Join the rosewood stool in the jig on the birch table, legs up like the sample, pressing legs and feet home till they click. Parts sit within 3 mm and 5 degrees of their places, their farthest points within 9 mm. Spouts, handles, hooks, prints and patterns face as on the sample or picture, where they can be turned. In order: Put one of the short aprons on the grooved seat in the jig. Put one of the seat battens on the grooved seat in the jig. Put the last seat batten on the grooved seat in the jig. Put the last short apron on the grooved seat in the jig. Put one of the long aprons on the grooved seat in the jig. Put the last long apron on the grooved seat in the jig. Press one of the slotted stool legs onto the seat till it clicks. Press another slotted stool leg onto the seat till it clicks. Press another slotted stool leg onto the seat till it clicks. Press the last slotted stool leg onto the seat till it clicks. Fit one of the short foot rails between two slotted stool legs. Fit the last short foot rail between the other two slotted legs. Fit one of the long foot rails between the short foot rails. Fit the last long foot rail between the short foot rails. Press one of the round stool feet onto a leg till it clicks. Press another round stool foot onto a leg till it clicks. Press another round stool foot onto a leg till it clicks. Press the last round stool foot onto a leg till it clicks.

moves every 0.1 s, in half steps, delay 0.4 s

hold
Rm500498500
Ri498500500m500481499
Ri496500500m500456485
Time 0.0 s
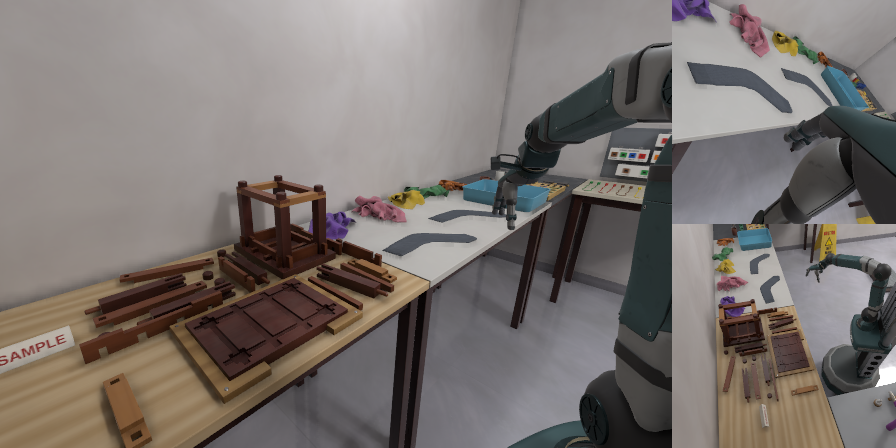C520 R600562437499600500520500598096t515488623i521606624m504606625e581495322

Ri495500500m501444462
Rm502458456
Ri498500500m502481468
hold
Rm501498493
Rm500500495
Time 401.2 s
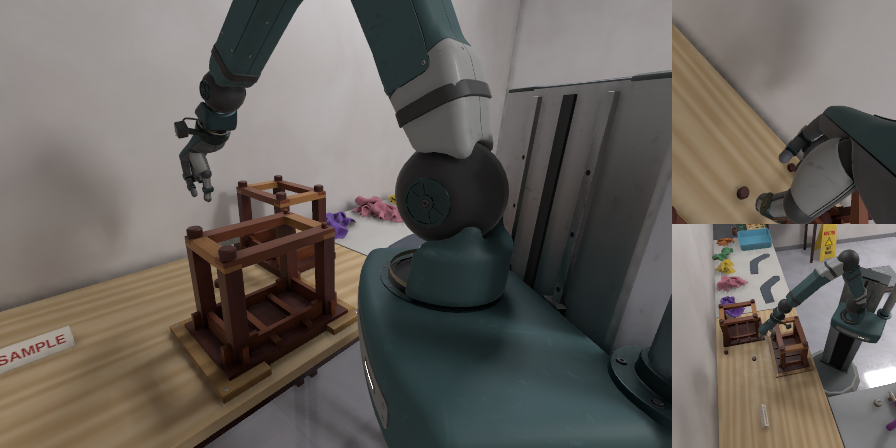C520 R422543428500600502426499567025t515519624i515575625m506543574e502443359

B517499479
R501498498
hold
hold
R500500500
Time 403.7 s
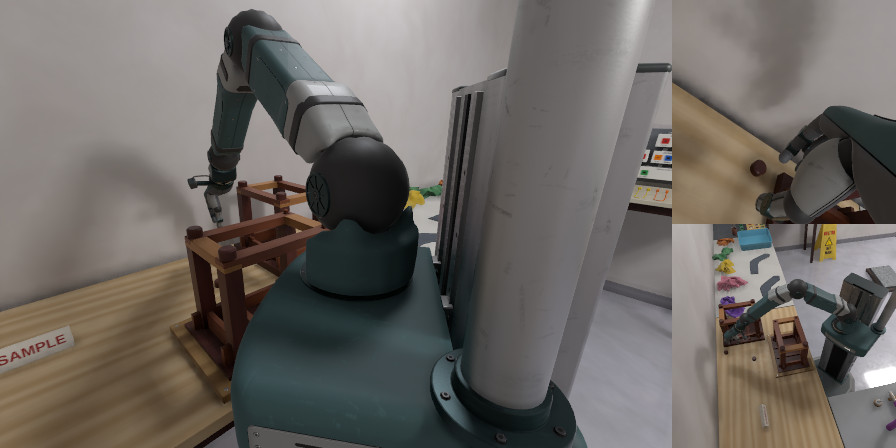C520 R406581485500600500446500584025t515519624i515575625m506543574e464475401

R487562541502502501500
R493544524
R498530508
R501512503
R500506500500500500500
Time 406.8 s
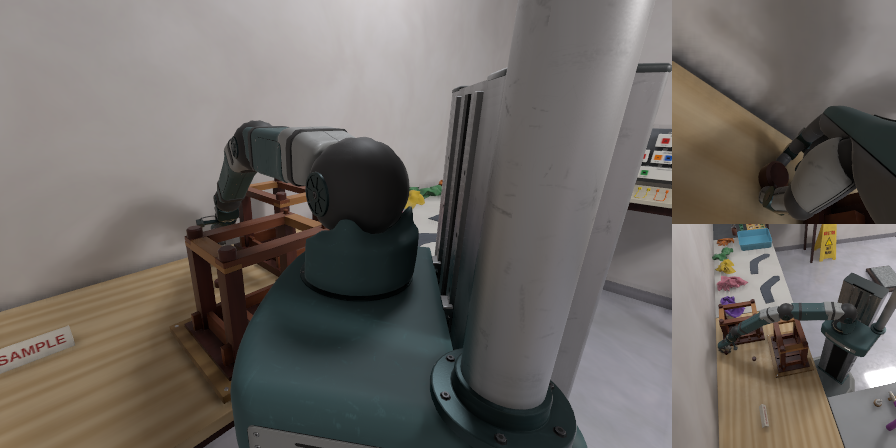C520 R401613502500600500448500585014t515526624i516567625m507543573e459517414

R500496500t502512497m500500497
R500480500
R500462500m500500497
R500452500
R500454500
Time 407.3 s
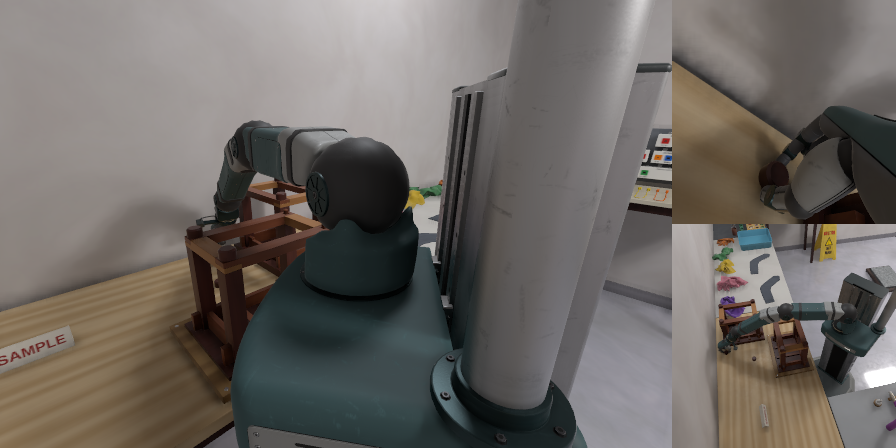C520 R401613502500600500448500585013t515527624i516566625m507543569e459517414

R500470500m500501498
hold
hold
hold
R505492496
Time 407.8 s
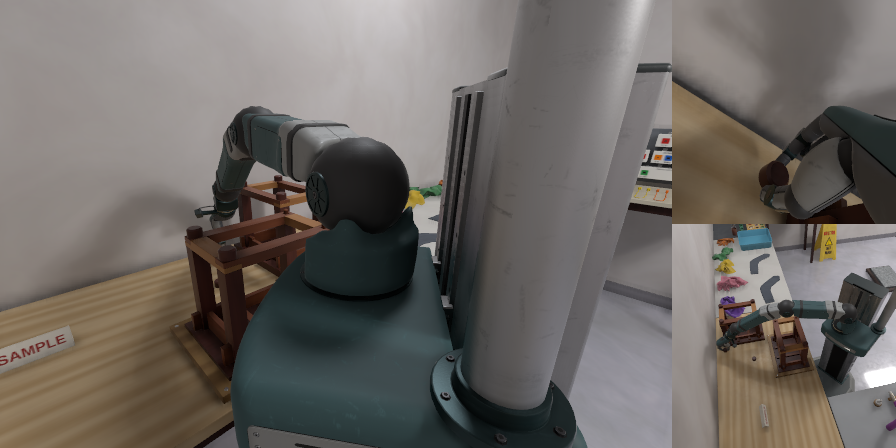C520 R400604503500600500448500585013t515527624i516567625m507543565e459510413

R511482490
R520464482500502500500
R527448474
R537430466500502500500
R544418459500502500500
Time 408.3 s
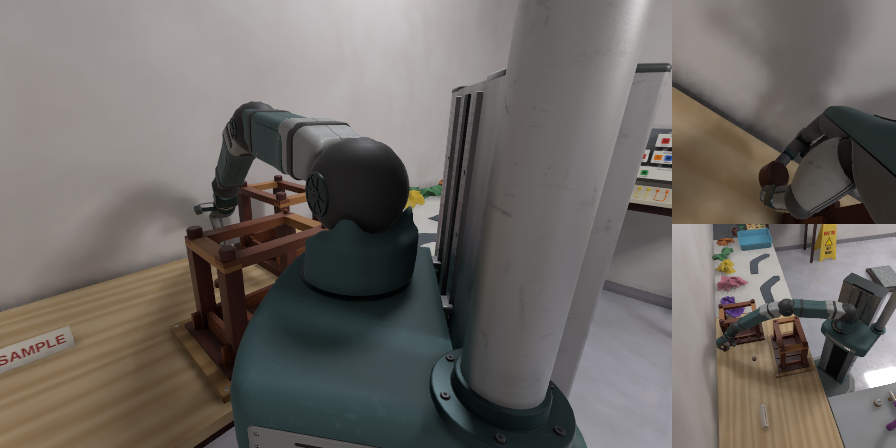C520 R401603502500600500448500585013t515527624i516567625m507544563e459508413

R546412455
R548412454498504499500
R548412454
R548410454498504499500
R548410454
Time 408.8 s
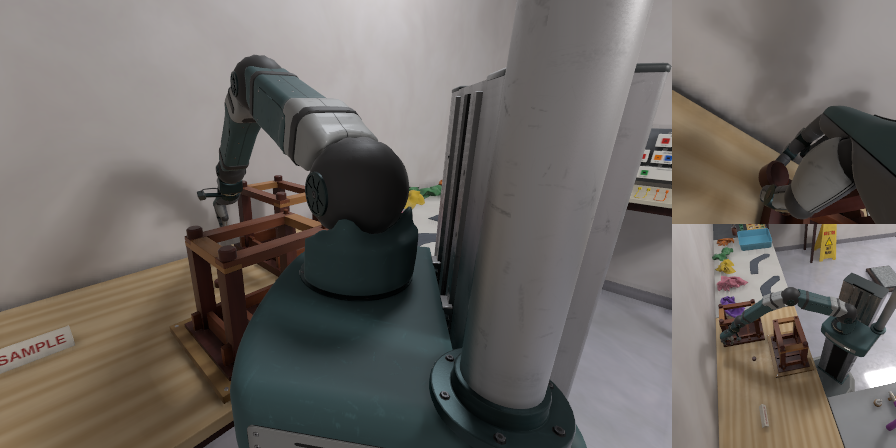C520 R409588495500600501449499586013t515527624i516567625m507544563e464487408

R548412454498504499500
R548414454
R551416451498504499500
R559428445498504499500t503512497m500501499
R567442440500506500500
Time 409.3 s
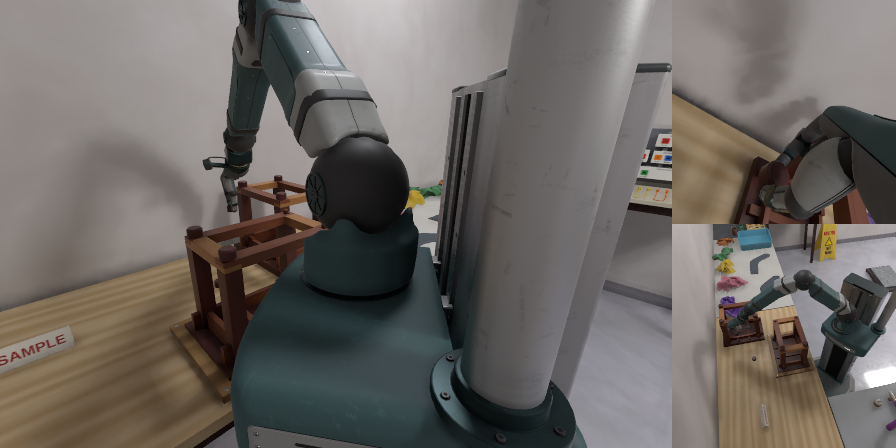C520 R421565483500600501452499588013t515527624i516567625m507544563e473463396

R574462432498506499500
R577480427498508499500
R579498426498508499500
R579510426498510499500
R579516426498510499500
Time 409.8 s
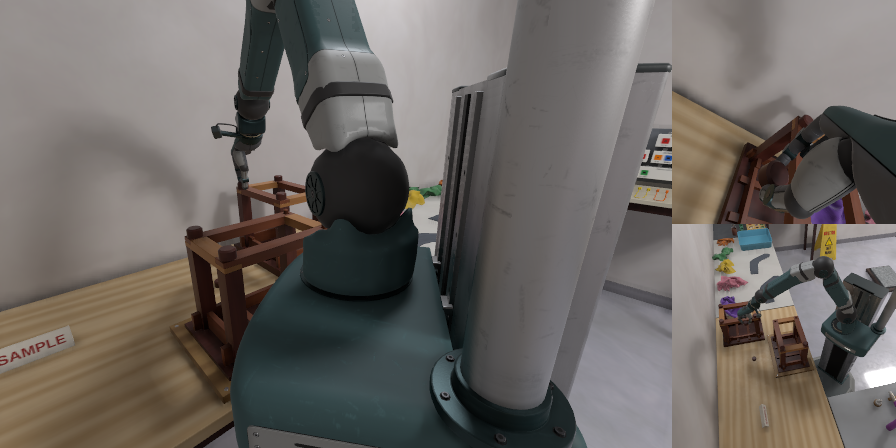C520 R435546469499600501456499590014t516527624i516567625m507545563e485447378

R577518430498510499500
R569518439498510499500
R555520451498508499500
R535522470
R517520487500502500500
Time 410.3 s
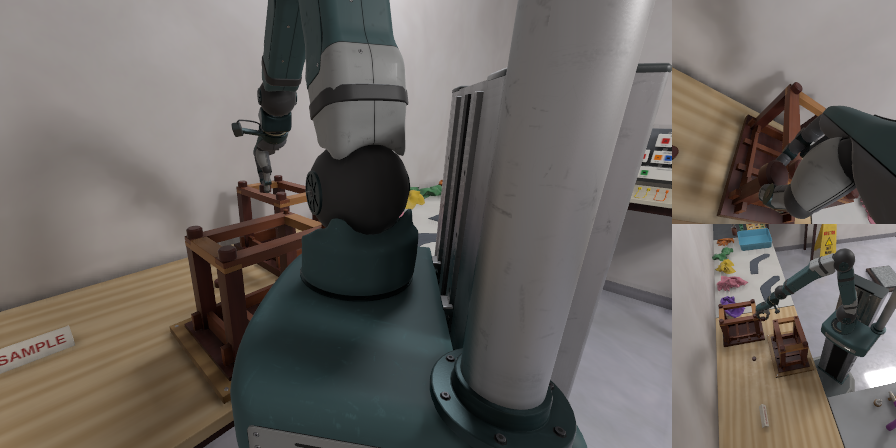C520 R455546450499600501463499593014t516527624i516567625m507545562e495439360

R508512498
R504504500
R503500499498500499500
R500500500
hold
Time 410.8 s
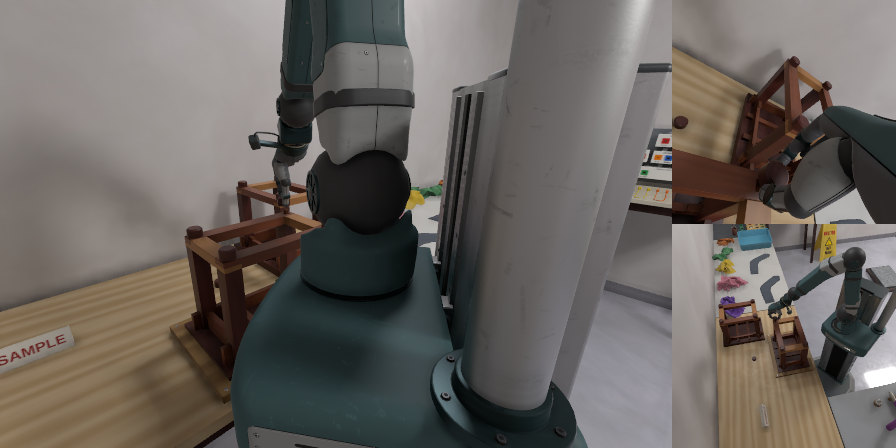C520 R466551439500600501468499595014t516527624i516567625m507545562e499437352

hold
hold
R500502500
R500504500502500501500
R502506501
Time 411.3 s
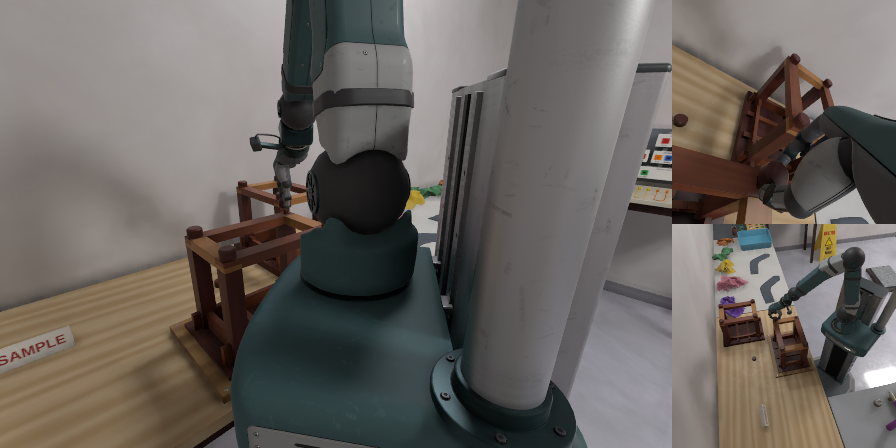C520 R467551439500600500468500595014t516527624i516567625m507545562e499437353

R502508501
R500510500
R500512500
R500512500
R500512500
R500514500t500511497
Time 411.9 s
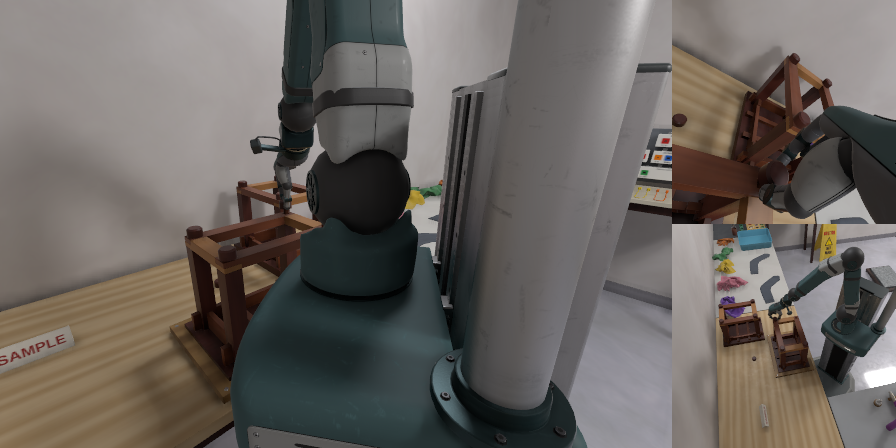C520 R467552439500600501469499595014t516527624i516567625m507545562e499437354

R500510500
R501508498
hold
R500506500
hold
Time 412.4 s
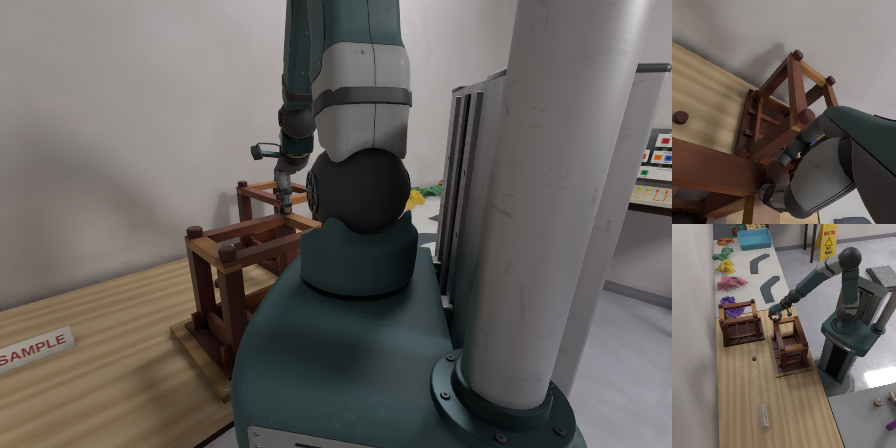C520 R467555439500600501469499595013t516527624i516566625m507545562e498438356

hold
R500502500
R500498500
R499496502
R499492502
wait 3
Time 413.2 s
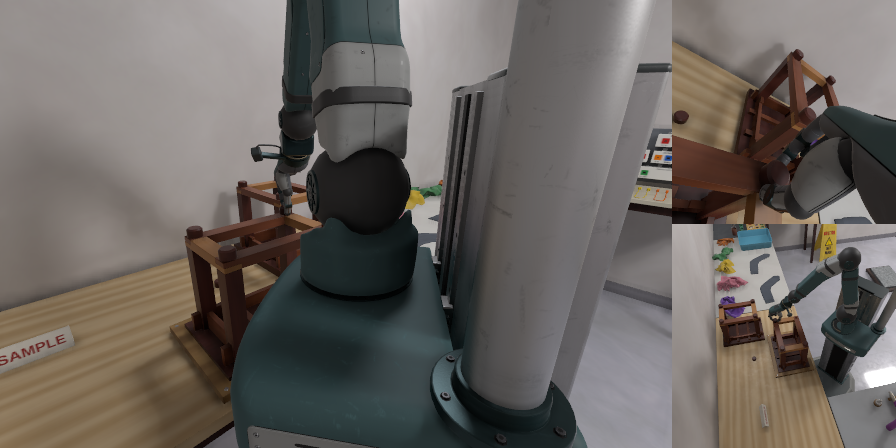C520 R467556439500600501469499595013t516527624i516566625m507545562e498438357

Rt500506499i500494499
Rt500501500i500501500
Rt500498500i500502500
Rt500497500i500504500
Rt500497500i500504500
hold
Rt500498500m500499503
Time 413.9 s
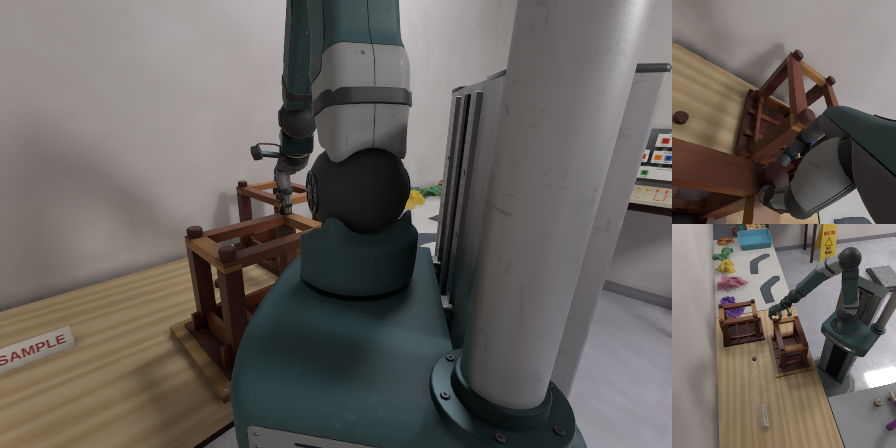C520 R467555439500600501469499595015t516526624i515567625m507545562e498438356

Rt500498500i500501500m500499506
Ri500501500
Ri500501500m500500506
R500492500i500501500m500500506
R500480500
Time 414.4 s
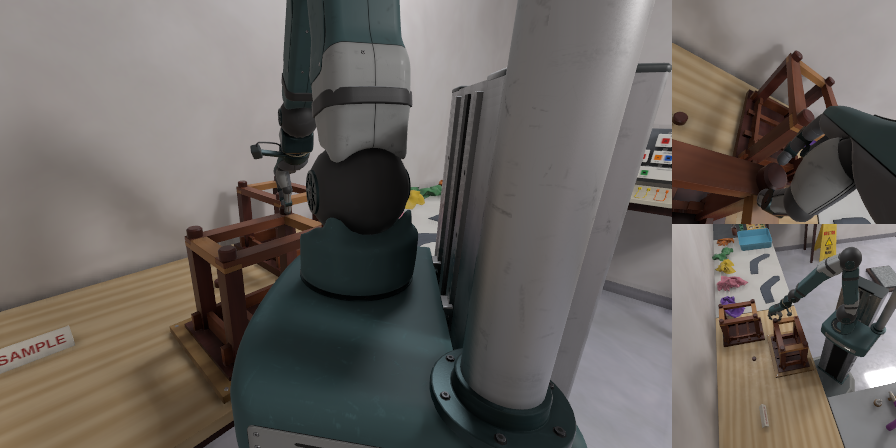C520 R467555439500600501469499595021t516522624i516571625m507545563e498438356

R493460503500498500500t500498500i500502500m500500503
R480444506500494500500
R469448509500492500500
R466468510500492500500
R472488509500494500500
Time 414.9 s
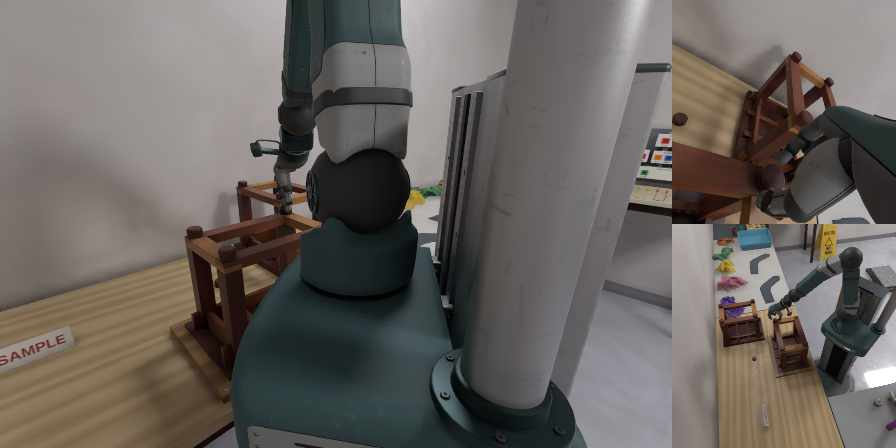C520 R467553439500600501469499595022t515521624i515573625m507544572e499437354

hold
hold
hold
R500500500 B501500499
B506500491
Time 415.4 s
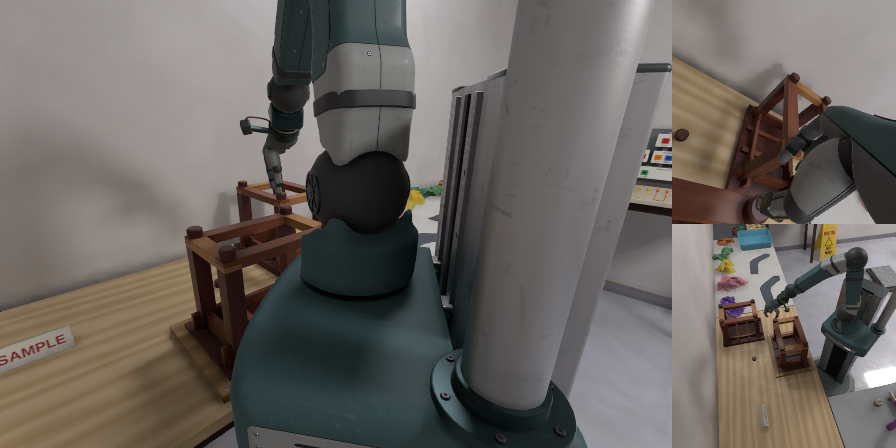C520 R460543441500600501463499593025t515519624i515574625m507544574e499437350

B514500479
B519500474
B516500484
hold
hold
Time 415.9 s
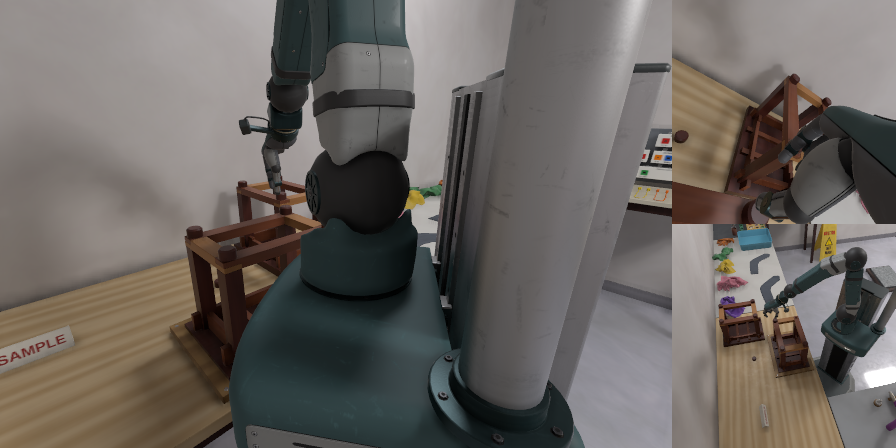C520 R461543442500600501464499593025t515519624i515574625m507544574e499437351

hold
hold
hold
hold
hold
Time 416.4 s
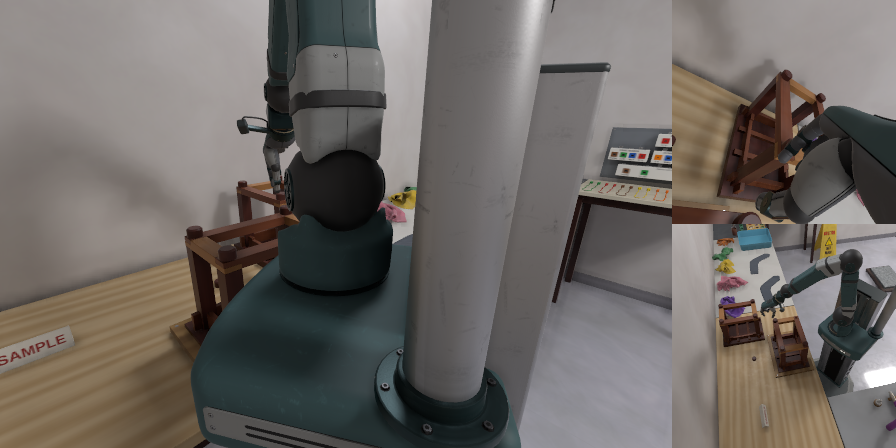C520 R460543446500600501469499595025t515519624i515574625m507544574e493437353

hold
hold
hold
R495508501500498500500
R485518502500496500500
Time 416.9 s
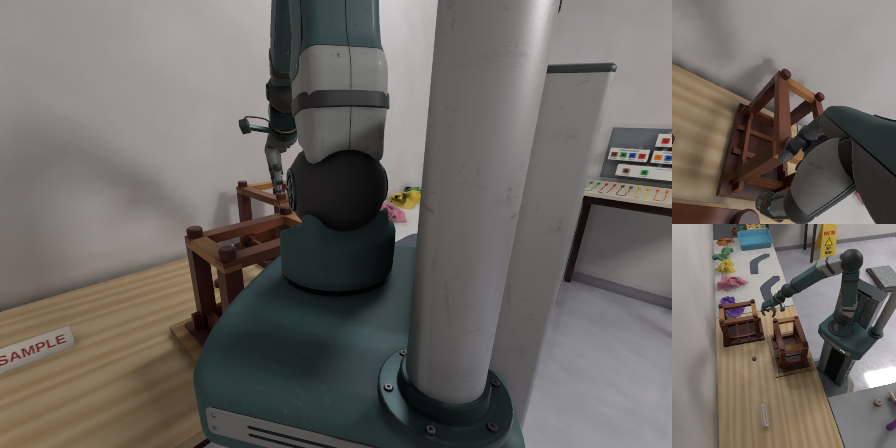C520 R461543447500600501469499595025t515519624i515574625m507544574e494437353

R470538503500494500500
R457554505500490500500
R445570506500488500500
R435580507500486500500
R430584507500486500500
